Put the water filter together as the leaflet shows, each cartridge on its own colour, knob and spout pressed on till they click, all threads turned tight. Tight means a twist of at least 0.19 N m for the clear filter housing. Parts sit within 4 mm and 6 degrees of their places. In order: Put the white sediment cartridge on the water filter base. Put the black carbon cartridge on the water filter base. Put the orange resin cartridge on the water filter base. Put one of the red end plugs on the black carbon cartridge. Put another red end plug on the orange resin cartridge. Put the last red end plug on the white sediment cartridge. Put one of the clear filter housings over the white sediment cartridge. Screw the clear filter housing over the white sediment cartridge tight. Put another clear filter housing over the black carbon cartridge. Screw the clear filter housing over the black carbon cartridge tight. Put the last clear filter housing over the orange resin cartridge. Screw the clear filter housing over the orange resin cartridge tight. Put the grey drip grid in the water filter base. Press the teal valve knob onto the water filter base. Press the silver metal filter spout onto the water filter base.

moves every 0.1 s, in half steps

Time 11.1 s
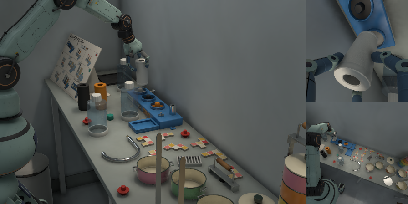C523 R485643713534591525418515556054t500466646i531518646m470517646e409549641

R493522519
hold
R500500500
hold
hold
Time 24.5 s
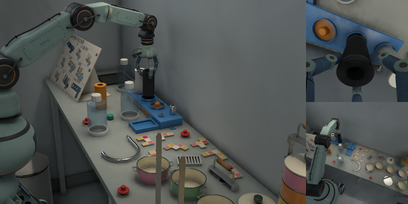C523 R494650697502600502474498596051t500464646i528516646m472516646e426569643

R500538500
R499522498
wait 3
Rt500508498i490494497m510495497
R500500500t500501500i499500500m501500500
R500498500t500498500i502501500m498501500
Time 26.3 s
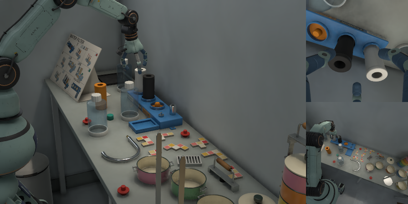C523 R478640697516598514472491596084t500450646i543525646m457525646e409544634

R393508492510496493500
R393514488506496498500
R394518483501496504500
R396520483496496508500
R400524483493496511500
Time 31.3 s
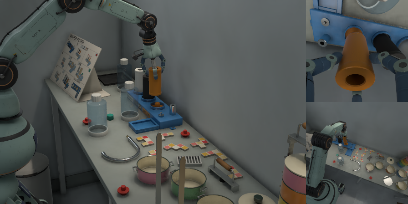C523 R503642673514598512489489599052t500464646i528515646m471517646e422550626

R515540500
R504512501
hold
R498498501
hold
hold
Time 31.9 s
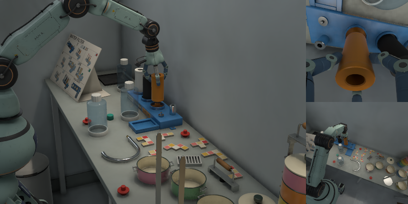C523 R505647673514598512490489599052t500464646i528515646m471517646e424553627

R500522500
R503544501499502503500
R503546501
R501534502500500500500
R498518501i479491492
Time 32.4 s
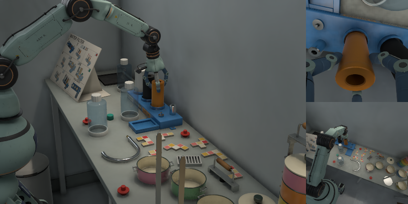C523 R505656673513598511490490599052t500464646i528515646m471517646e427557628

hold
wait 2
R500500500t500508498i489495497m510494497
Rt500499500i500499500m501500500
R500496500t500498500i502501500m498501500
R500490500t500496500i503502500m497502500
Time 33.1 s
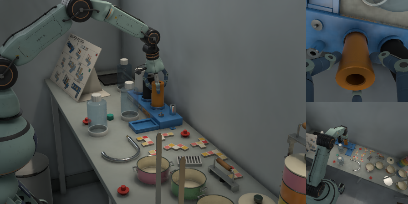C523 R505656673513598512490490599057t500461646i530517646m469518646e427558628

R500466500t500492500i510506500m492505500
R497444499t500504500i497499500m504497500
R492438494499500498500t500511500i491495500m510494500
R481444491501502496500m510494500
R449454485505504490500t500510500i496498500m504498500
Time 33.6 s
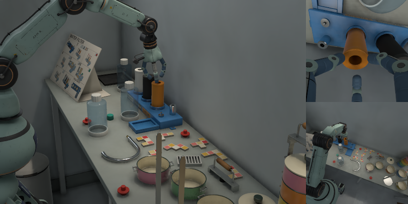C523 R502642672516598512491489599044t500469646i525514647m475514646e422550626

R420460479510506484500t500504500i497498500m504498500
R400466477512506484500t500504500
R392476477510506484500t500502499i495497498m505497498
R393490473507504489500t500509497i487493495m512493495
R392500471506502494500t500502500i497498499m503498499
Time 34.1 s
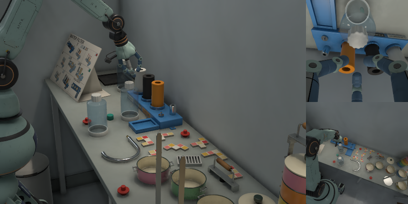C523 R475636665531593520494481598025t500477644i516509644m483510644e398528615

R396514470503502501500t500506498i493496497m508496497
R397526474500502506500t500496502i507504503m494504503
R399538479499502509500
R401544485498504513500m493504503
R403550491497504516500
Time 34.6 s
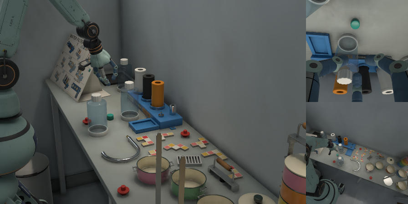C523 R447645659526595519498481598035t500474646i522513646m479513646e385522609

R406552494497504518500
R411556490494504521500
R418562486491504524500
R437568474484502524500
R459572463480500523500
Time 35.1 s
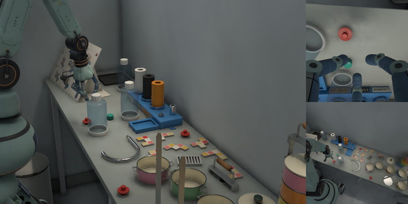C523 R425661653508599509504491600036t500474646i522513647m478513647e388524615

R485568461481498521500
R503560463484496516500
R505536477490498507500
hold
hold
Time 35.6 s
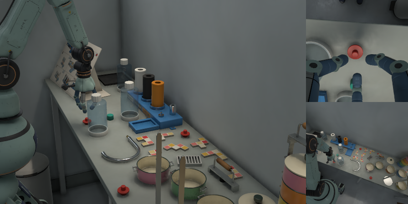C523 R425672647499600499503501600036t500474646i522513647m478513647e398530622

hold
R504528501t500505500i496498500m504497500
R504556501
R504560499t500505500i496498500m504497500
R502544499t500505500i496497500m505497500
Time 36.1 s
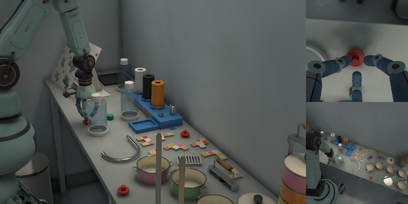C523 R425682647499600499503501600026t500480646i519511647m482510647e404536626

R498526501t500505500i496497500m505498500
R498508501t500505500i496497500m505498500
Rt500501500i498499499m502499499
Rt500505498i492496496m508495496
Rt500505497
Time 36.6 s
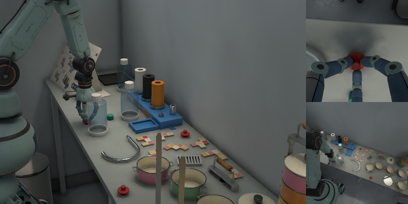C523 R425684647499600499503501600015t500485646i513508645m487507646e406538628

hold
Rt500504498i495497498m506497497
Rt500505498i494497497m506496497
R500496500t500506498i493496497m507496496
R500478500i492495496m508495496
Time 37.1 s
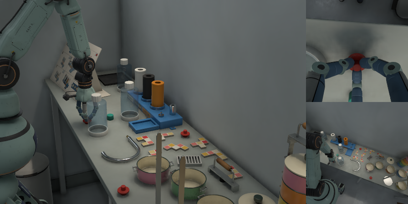C523 R425683647499600499503501600011t500486645i512507645m489506645e406538628

R499458498t500507497i491495495m509495495
R499438498t500508496i490494494m510494494
R500426500t500509496i489494494m511494494
R500420500t500509495m512493493
R500418500t500510495i488493493m513493492
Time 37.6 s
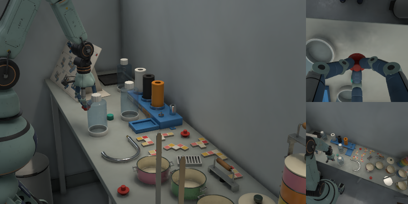C523 R425664647499600499503501600011t500486645i512507645m489506645e394528619

R500426500
R500440500
R500466500
hold
hold
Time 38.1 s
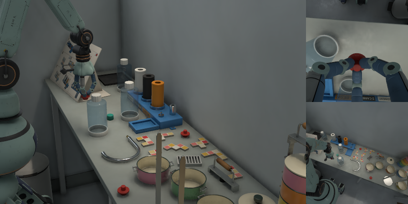C523 R425654647499600499503501600010t500487645i512506644m489506645e386522611

hold
hold
B502504499
B505511498
R501500504 B509519497
B513526496
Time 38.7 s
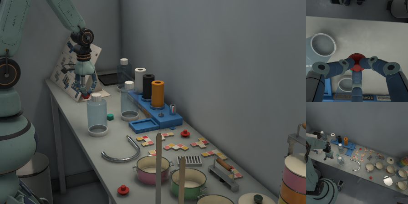C523 R425654649499600500503500600010t500487645i512506644m489506645e386522616

B515530496
B516531495
B515531495
B514529496
B512524497
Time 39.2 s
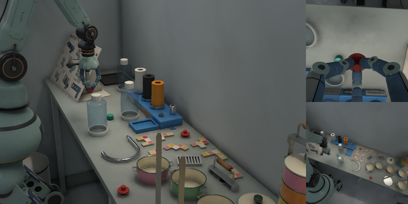C523 R427654667499600499505501600010t500487645i512506644m489506645e387522634

B508517497
B505510498
hold
hold
hold
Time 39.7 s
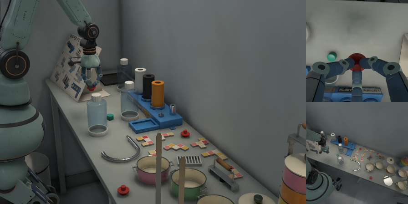C523 R428654674499600499506501600010t500487645i512506644m489506645e387522640

hold
hold
R524490509503500495500
R551478515505500490500
R570470522508498487500
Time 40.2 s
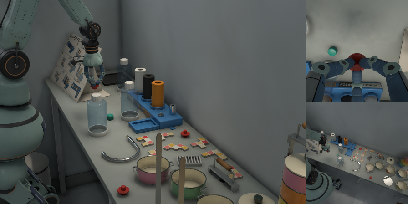C523 R433651676502600501506499600010t500487645i512506644m489506645e388522639

R582466527510498484500m512492493
R586464527511500482500
R586464527510500484500
R587464529507500487500
R587468531503498491500
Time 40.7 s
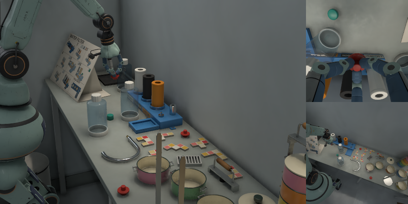C523 R457642684515598510504489599010t500486645i512506644m489506645e392524640

R591470530501498496500
R591472530498500501500
R593476529496500508500
R593482529493498513500
R591490528490498516500
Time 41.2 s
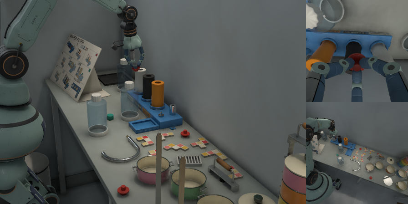C523 R481635692511599507503492600010t500486645i512506644m489506645e407534648

R580500527488500516500
R559512519490500516500
R537520511493498511500
R518516505
R507506502500500500500
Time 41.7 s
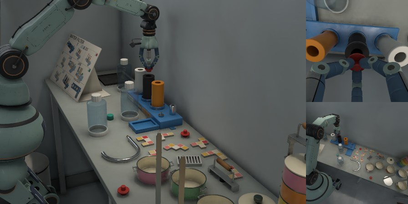C523 R495638697498600500502500600010t500486645i512506644m489506645e423551656

hold
hold
R498516501501500497500
R496532499501500496500
R497534499
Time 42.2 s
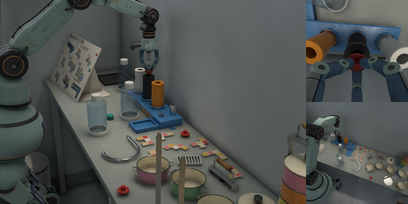C523 R495640697499600500502500600010t500486645i512506644m489506645e423550656

R500528500
R500526500
R500528500
R501534502
R501538502
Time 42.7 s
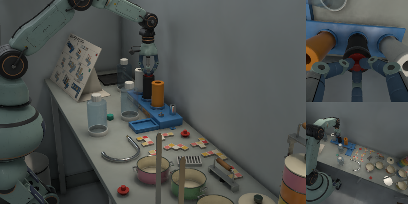C523 R495646696501600500502500600010t500487645i512506644m490506645e424552656

R501534502
hold
hold
R501522502t500504498i494496497m507496497
R501510502t500501500i499500500m501500500
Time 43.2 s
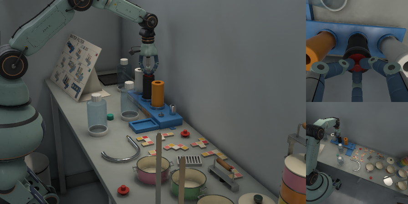C523 R495646696501600500502500600011t500487644i512507644m489506644e424552656

R501496502t500498500i502501500m498501500
R500480500t500499500i501501500m499501500
R499462492502500499500t500498500i502501500m498501500
R499452477501500497500t500494500i505503500m494504500
R496456449503498491500t500492501i507504501m492505501
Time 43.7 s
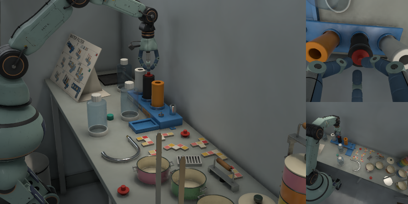C523 R495638693502600501502499600021t500481645i516509644m485509645e421548654

R494464420504498486500t500493502i506504502m492504502
R491474400505498482500t500495502i504503502
R489486392505498482500t500497501i503502501m497501501
R488496390503500482500
R489504392500500481500
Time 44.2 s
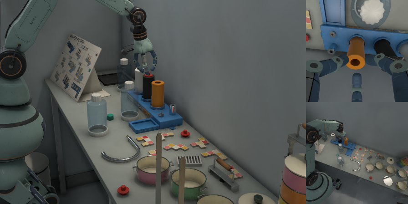C523 R493634665519598506500494600035t500475646i522513646m478513647e409532639

R490510396499500484500
R494514395497502484500
R496516394496502487500
R496518394496504489500
R498518394495504491500
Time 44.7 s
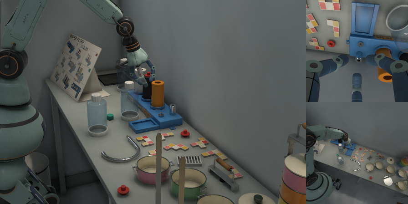C523 R492638637532595504501496600035t500475646i522513646m478513647e402527629

R500520393491504492500
R498520394490504495500
R496520394491504497500
R494520395492502501500
R490520396492504502500
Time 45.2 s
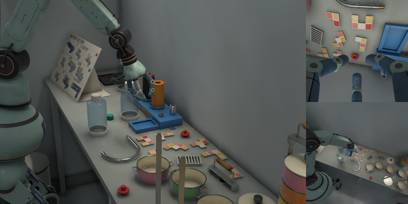C523 R491643607535594496504502600035t500474646i522513646m478513647e404527622

R488520397490504503500
R486522397491504505500
R484522396494502506500
R484522396494502508500
R483524394497504509500
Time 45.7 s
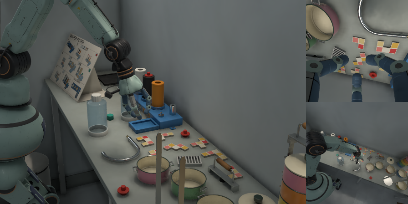C523 R487649579529595491506508599035t500474646i522513646m478513647e408531612

R484528398497504509500
R487528399499502511500
R489530399502500512500
R488532397502500514500
R488534397502500514500
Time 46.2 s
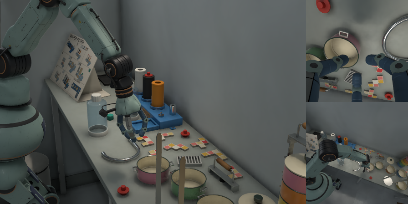C523 R484657551518598492506507600035t500474646i522513646m478513647e416539597

R489534399504500513500
R486536397507500515500
R483538399507498517500
R481538405508496518500
R479540421507498515500
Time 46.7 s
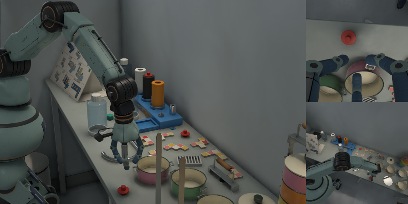C523 R479668524503600500503500600035t500474646i522513646m478513647e423557577

R481538441506498511500
R488522470502500508500
hold
hold
R501500502
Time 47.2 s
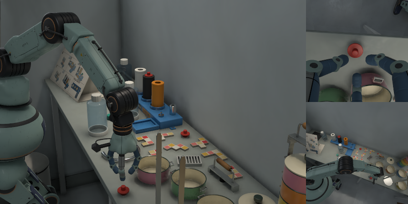C523 R477672519499600502503498600035t500474646i522513646m478513647e424565570

R502506499t500505500i497498500m504498500
R501530497
R499554498497500499500t500505500i496498500m504498500
R498558501t500505500i496498500m505497500
R500548500t500505500i496498500
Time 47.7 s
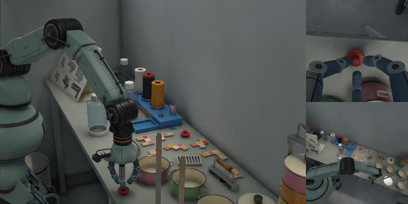C523 R477682518499600501503499600023t500482647i518511646m483510647e426569569

R500528500t500505500i496498500m505497500
Rt500505500i496498500m505497500
Rt500502500i496498500m504497500
Rt500499500i496497500m504497500
Ri501500500m504497500
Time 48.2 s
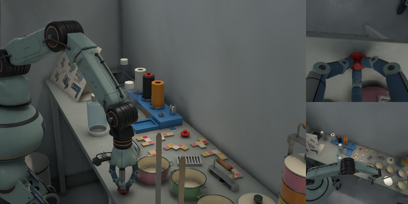C523 R477684518499600501503499600013t500485647i513508647m489506647e426571568

Rt500504498i497498498m503498498
R500498500t500510496i491495495m508496495
R500478500500498500500t500514493i484491491m513494491
R501452504t500512495i486491493m512494493
R504430518496490495500t500510495i487491492
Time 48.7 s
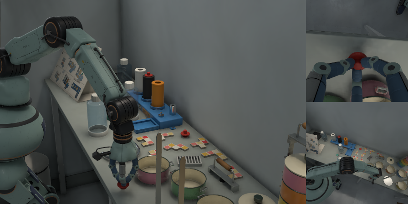C523 R477677519500600500501500600010t500487646i513508646m491505646e425568570

R507418536491482492500
R509416556488478489500t500510495
R512422572488476489500
R516432585488476489500
R519446593490478488500
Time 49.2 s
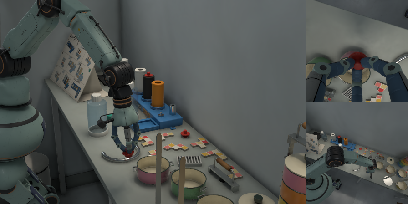C523 R480658534511599491483511598010t500487646i513508646m491505646e418546586

R523456598492480488500t500511495i486490492m512493493
R525466599493480490500
R526472603495480491500t500511494i486490491m513493492
R528474602498480492500t500512494
R528476602499480492500i485489491
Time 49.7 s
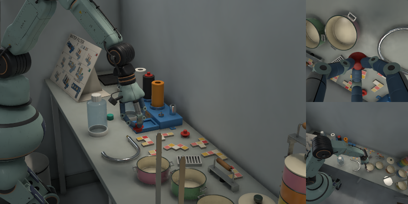C523 R488648564523597488464520591010t500487646i513508646m491505646e412535603

R528480602500480494500
R528480600501480496500
R526478603501478497500
R524478602501478497500
R522478604502478499500
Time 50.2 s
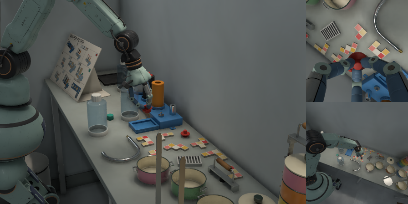C523 R495642592528596493448522582010t500487646i513508646m491505646e409531615

R521478605503478501500
R519478605503478501500
R517478606501478504500
R516478602502480506500
R517482601502480508500
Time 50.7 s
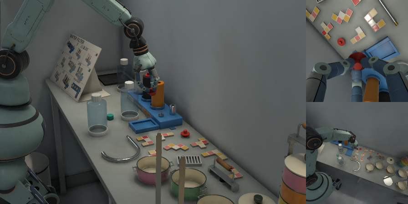C523 R499637618526596498433520572010t500487646i513508646m491505646e408530624

R517484606502480512500
R517486608500480515500
R519490607499478515500
R519494607499478515500
R519498607499478515500
